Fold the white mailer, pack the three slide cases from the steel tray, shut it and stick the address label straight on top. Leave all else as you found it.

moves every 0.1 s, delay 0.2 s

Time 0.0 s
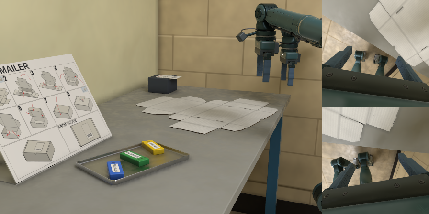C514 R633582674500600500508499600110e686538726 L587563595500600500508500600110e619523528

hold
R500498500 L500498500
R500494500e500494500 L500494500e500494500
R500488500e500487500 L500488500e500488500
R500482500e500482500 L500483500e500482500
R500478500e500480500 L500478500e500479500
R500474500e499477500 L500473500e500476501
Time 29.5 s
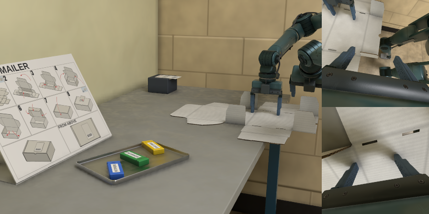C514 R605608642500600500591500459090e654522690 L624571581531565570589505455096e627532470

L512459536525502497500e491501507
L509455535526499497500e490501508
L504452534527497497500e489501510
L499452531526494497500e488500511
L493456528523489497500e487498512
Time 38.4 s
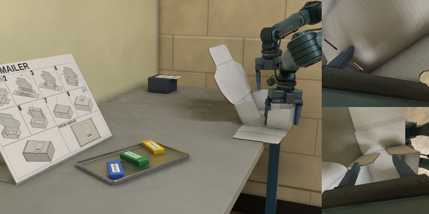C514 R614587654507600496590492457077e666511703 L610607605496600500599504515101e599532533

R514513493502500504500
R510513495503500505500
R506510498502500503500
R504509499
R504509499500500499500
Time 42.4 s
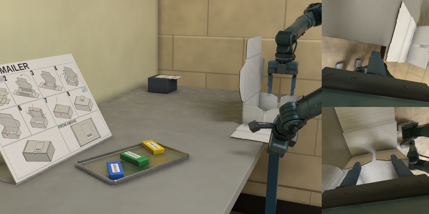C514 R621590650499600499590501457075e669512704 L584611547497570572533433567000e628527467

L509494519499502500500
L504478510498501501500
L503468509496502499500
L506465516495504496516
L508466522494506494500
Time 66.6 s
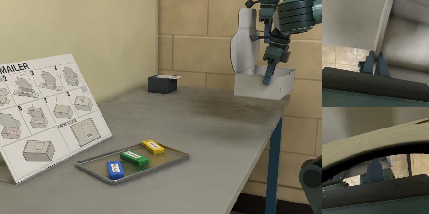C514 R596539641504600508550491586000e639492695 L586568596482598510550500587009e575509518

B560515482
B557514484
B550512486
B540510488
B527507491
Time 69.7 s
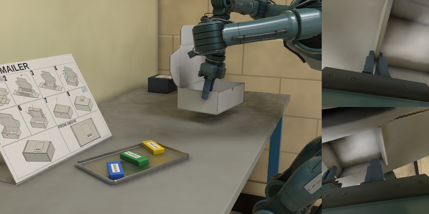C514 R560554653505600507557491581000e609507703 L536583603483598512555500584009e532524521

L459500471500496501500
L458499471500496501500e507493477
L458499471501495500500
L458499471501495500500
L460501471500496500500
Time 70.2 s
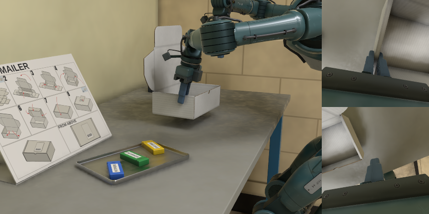C514 R560554653505600507557491581000e609507703 L513583588482598510548500588009e536521508

L461502472500496501500
L464505475500496501500
L475516482
L488526491500499500500
L497526498e499507504
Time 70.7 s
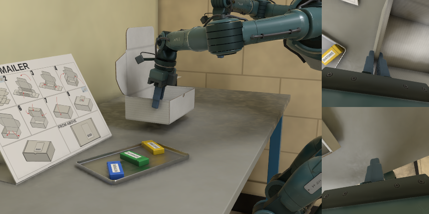C514 R560554653505600507557491581000e609507703 L493585574481598509541500591009e538522503

L499518500
L500509501
hold
L501502500
hold
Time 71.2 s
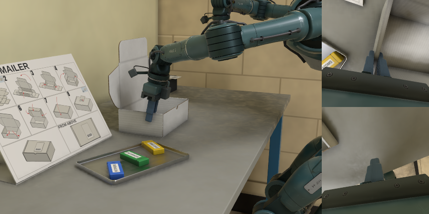C514 R560554653505600507557491581000e609506703 L491594573481598509541500591009e538525504

L501502500500500500517
hold
L501497500
L502478499
L504458496500500501530
L501451485500503501500
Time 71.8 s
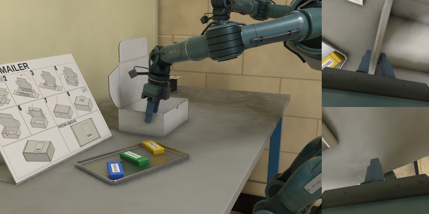C514 R560554653505600507557491581000e609507703 L491593573481598509541500591026e538523503

L497453473500506500500
L494458462501509500500
L493463456501511501500
L491472450500513501500e521489471
L490483447500514501500e522492473
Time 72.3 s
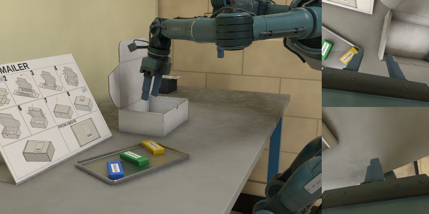C514 R560554653505600507557491581000e609507703 L490569560481597512550499587056e545515490

L490499445500514501500e523498475
L490513446501513501500e521502479
L491527449501512501500
L491536453500512501500
L493542458500511501500
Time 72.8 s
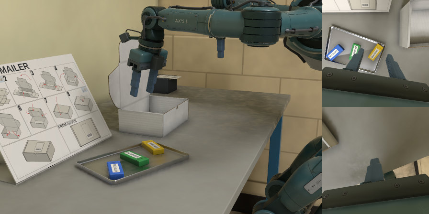C514 R560554653505600507557491581000e609506703 L484567532483597518569499572056e556514478

L494542463500509501500
L496527477500506501500
hold
hold
L500499501
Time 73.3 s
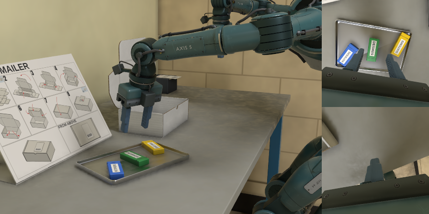C514 R560554653505600507557491581000e609506703 L481585514485597521580499560056e559518476

hold
hold
L501499500
hold
hold
hold
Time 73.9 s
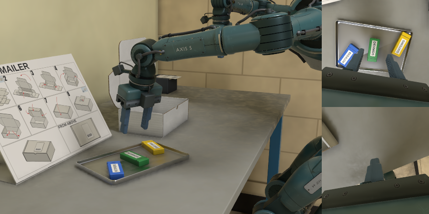C514 R560554653505600507557491581000e609507703 L481584515484597521580500560056e559517476

L500518500500497500500
L500535499500495500500
L499541498500495500500
L499535498500496500500
L500529499
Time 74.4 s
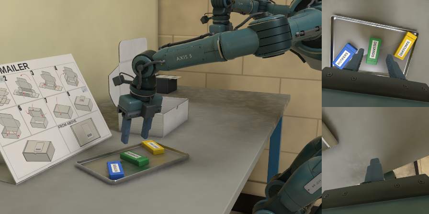C514 R560554653505600507557491581000e609507703 L481596514483597520576500565056e557520477

L500523500
L500513500
hold
hold
L500500500500500500476
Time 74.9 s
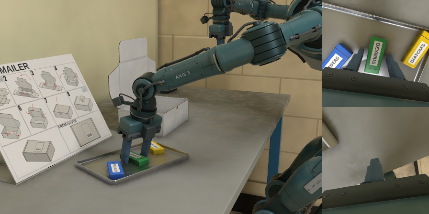C514 R560554653505600507557491581000e609506703 L481605514483597520575500566056e556523479

hold
hold
hold
L500498500
L500487500
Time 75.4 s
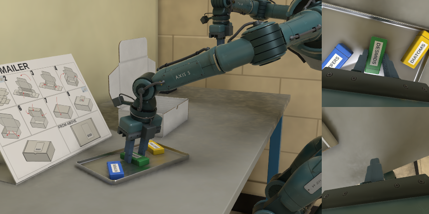C514 R560554653505600507557491581000e609507703 L481605514483597520575500566036e556523479

L500474500500500500495
L500461500
L500456500
L500470500
L500489500
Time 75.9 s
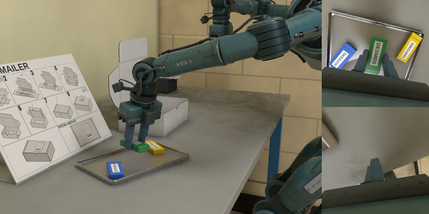C514 R560554653505600507557491581000e609506703 L481591514483597520575500566035e558519476

hold
hold
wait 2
L503484519500497500500e497493501
L506467538500494500500
L507459548500493500500
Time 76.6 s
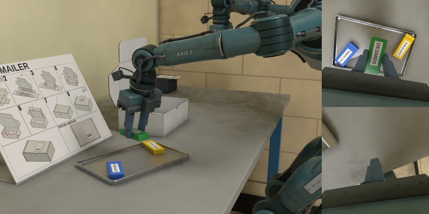C514 R560554653505600507557491581000e609506703 L481588515483597520575500566035e559518476

L507464549500494500500
L507468551500493500500
L508472554500493500500
L508478557501492500500
L508485558501492500500e475495528
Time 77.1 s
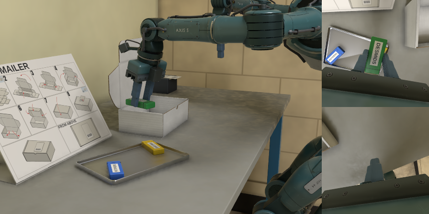C514 R560554653505600507557491581000e609506703 L485568540480597517566500575035e552515482

L508492559500492500500e474494533
L509499559500492500500
L509507559501491500500
L509515558501492500500
L508522555500492500500
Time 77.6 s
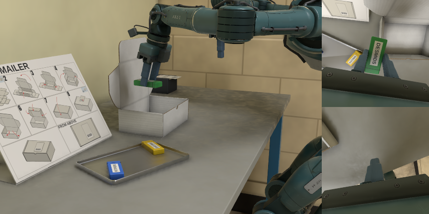C514 R560554653505600507557491581000e609506703 L491563571478597514554500584035e539514500

L508528552500493500500e484509546
L507533547501494500500e489512541
L506537538501495500500e493514535
L504543522
L501547508500499500500
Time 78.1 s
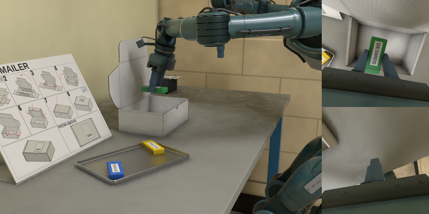C514 R560554653505600507557491581000e609506703 L495577599477597511542500591035e532520523

L500548500
L500545499
L500536499
L500525499
L501513500
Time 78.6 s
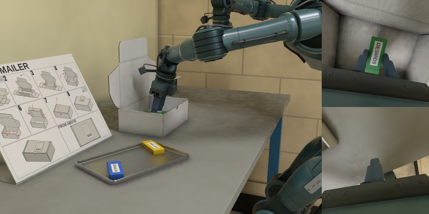C514 R560554653505600507557491581000e609506703 L496601603477597510541500591035e533531528

hold
hold
hold
L500502500500500500511
L501498500
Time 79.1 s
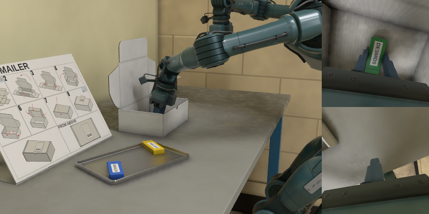C514 R560554653505600507557491581000e609506703 L496606603476597511541500591035e533533528

L502478499e498487493
L504456498e496476489
L506445497
L505446493500500499510
L499453479499504498500
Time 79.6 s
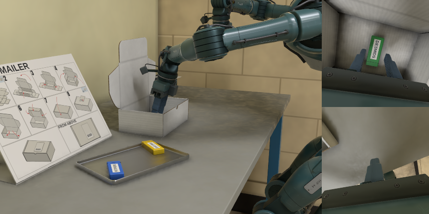C514 R560554653505600507557491581000e609507703 L498588602476596511541500591051e532525525

L493461463498509498500
L489466452497512498500
L487470447497513498500e512483462
L486475444496514497500
L486480442496515497500
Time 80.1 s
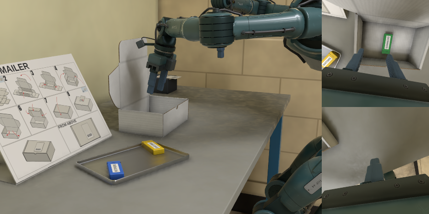C514 R560554653505600507557491581000e609507703 L494570582480597511555502584057e536516508

L485485440496515497500
L485489439496515497500
L485494439496515497500
L485500438496516497500e513498480
L485508438496516497500e512499483
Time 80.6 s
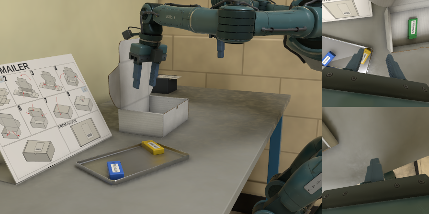C514 R560554653505600507557491581000e609507703 L484562547489599508577503563057e544513492

L485513439496515497500e510500487
L485518440496515497500
L485521441496515498500
L486527443497515498500
L487530445497514498500
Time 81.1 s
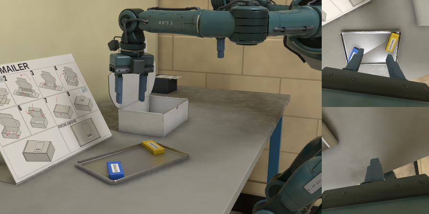C514 R560554653505600507557491581000e609507703 L477570519496600505591502542057e548514486

L487533447496513498500
L488532451496512498500
L493521469497508499500
L497507489
hold
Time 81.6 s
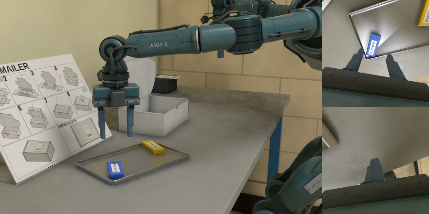C514 R559554653505600507557491581000e609506703 L470585493501600501598499522057e545520491

hold
L499500501500500500500
hold
L500510501500501500496
L500527501
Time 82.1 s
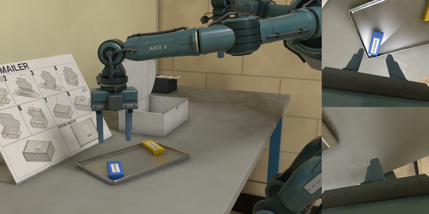C514 R560554653505600507557491581000e609506703 L470585493500600500598500521056e545520491

L500538500500501500500
L500537500500501500500
L500531500e495512511
L500526501e494510511
L500519500
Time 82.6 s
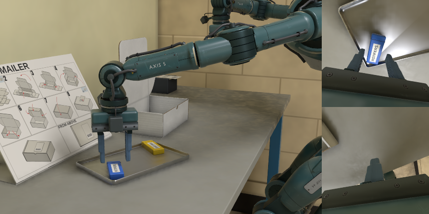C514 R560554653505600507557491581000e609506703 L470601493500600500598500520053e543527496

L500509500
hold
hold
L500500500500500500480
hold
hold
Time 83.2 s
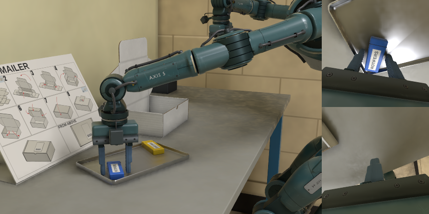C514 R560554653505600507557491581000e609507703 L470606493500600500598500520053e542529498

hold
hold
hold
L500493500500500500495
L499480500
L499466500
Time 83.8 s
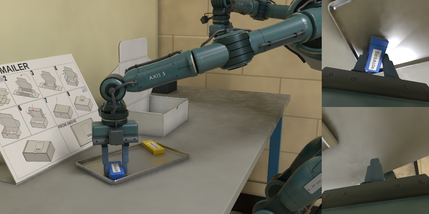C514 R560554653505600507557491581000e609507703 L470606493500600500598500520036e542528497

L500456500
L501462500
L501481500
L500496500
hold
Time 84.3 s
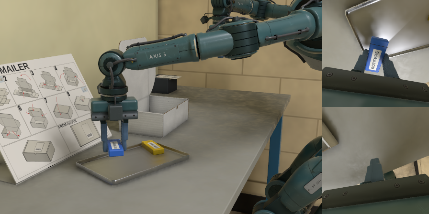C514 R560554653505600507557491581000e609507703 L470589493500600500598500520035e545521491

hold
L509482517500494500500
L518465533500488500500
L523457542500484500500e515481480
L523460546501483500500
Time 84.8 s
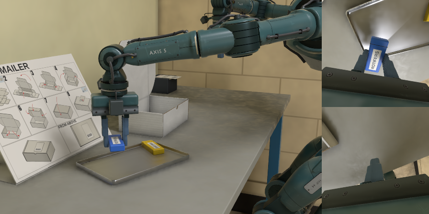C514 R559554653505600507557491581000e609507703 L472584498500600500597500525035e548518487

L521466551501482499500
L520471555501482499500
L517479560500481500500
L514487562500481500500
L511495565501482500500e481497524
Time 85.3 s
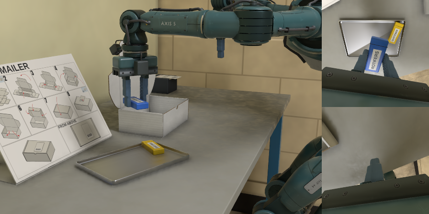C514 R560554653505600507557491581000e609507703 L484565524500600500584500554035e548513486

L509502564501483499500e479498529
L507510564501483499500e478502533
L504515563500483500500e479504538
L501519562500484500500e481506541
L500524560500486500500e482510546
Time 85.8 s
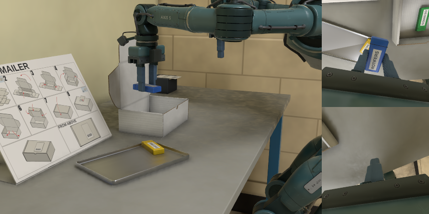C514 R560554653505600507557491581000e609507703 L490567561500600500560500580035e538513502

L498528556501487500500e486512545
L498531551501488501500
L499539534500492501500
L500547515
L499552502
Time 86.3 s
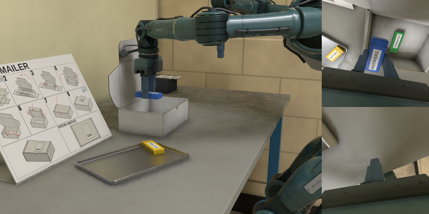C514 R560554653505600507557491581000e609507703 L490580587500600500542500591035e531520525

L499550499
L500540499
L501528500e502510505
L500515500
hold
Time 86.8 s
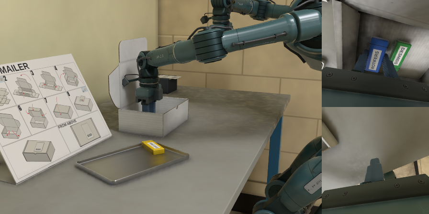C514 R560554653505600507557491581000e609507703 L490604589500600500540500591035e533531530

hold
hold
L500502499500500500511
L500498499
L502481499
L504460499
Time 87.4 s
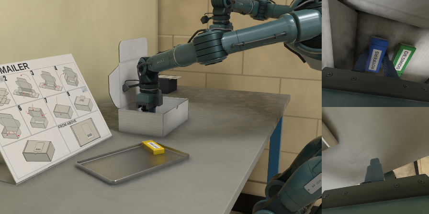C514 R560554653505600507557491581000e609507703 L490607589500600500540500591041e533531530

L505450498
L506450496500500500510
L505452490500503499500e500477484
L503452482500507499500e502475479
L502455472500511500500
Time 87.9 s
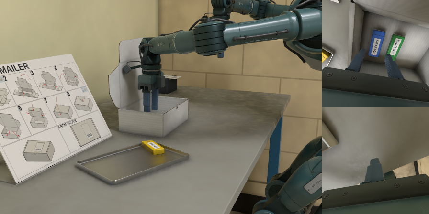C514 R560554653505600507557491581000e609506703 L493585587499600500541500591057e532520522

L502459464500514500500
L502466457500517499500
L502477452500520499500
L502494449500522500500
L502510448499521500500e520501463
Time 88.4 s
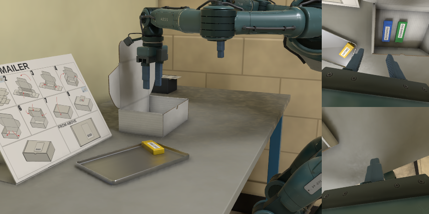C514 R560553653505600507557491581000e609507703 L493564569500600500562500578057e537512504

L502526452499520500500
L501536457500518500500
L501543461500516500500
L501542467499513500500
L501527480499508500500
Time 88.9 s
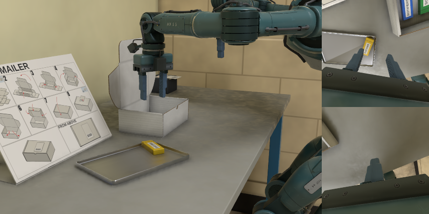C514 R560554653505600507557491581000e609507703 L494574544500600501586500551057e547516488

L500510493
hold
hold
L500518499
L500535498
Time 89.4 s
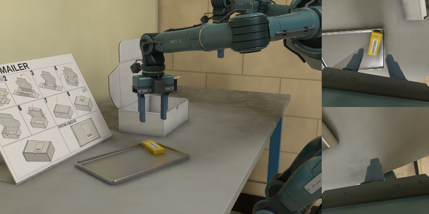C514 R560554653505600507557491581000e609506703 L494584537500600500591500542057e548518486

L500538498
L499530499
L500522499
L501517500e498502503
L500514500
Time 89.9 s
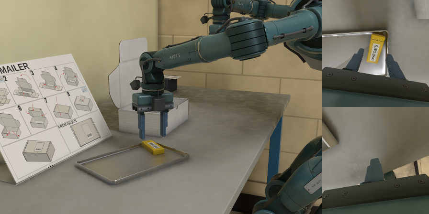C514 R560554653505600507557491581000e609506703 L494599536500600500591500543057e547523488

L499512500
L500508500
hold
hold
L500502500
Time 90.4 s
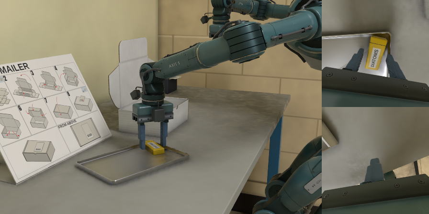C514 R560554653505600507557491581000e609506703 L494604536500600500591500543056e547524489

L500499500500500500476
hold
hold
hold
hold
hold
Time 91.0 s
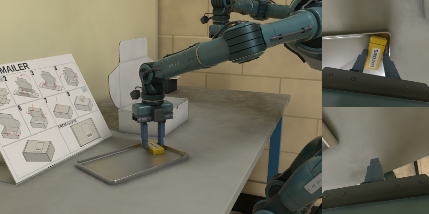C514 R560554653505600507557491581000e609506703 L494604536501600500591499542036e547524489

L500497500500500500495
L500487500
L500474500
L500461500
L500456500
L500470500
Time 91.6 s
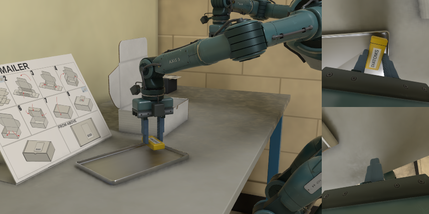C514 R560554653505600507557491581000e609506703 L494596536500600500591500542035e548521487

L500489500
hold
hold
L507483519500495500500
L514465537500490500500e491490510
